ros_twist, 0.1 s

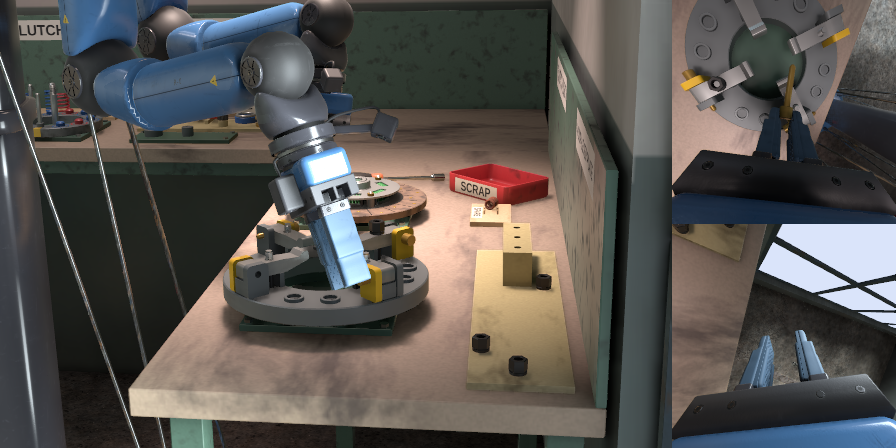R 336 -521 158, 27 -32 -91, 22 -90 39, 30. L 328 -107 157, -16 -25 -95, -98 11 14, 14. Base. Camera 228 -1557 511, 9 96 -28, 99 -10 -2

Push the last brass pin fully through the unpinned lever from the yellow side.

right_twist: {linear: {x: 0.000, y: 0.000, z: 0.000}, angular: {x: 0.00, y: 0.00, z: 0.00}}
right_gripper: {position: 0.030}
left_twist: {linear: {x: -0.186, y: -0.046, z: -0.052}, angular: {x: -0.46, y: 0.68, z: 0.81}}
left_gripper: {position: 0.000}
cmd_vel: {linear: {x: 0.000, y: 0.000}, angular: {z: 0.00}}
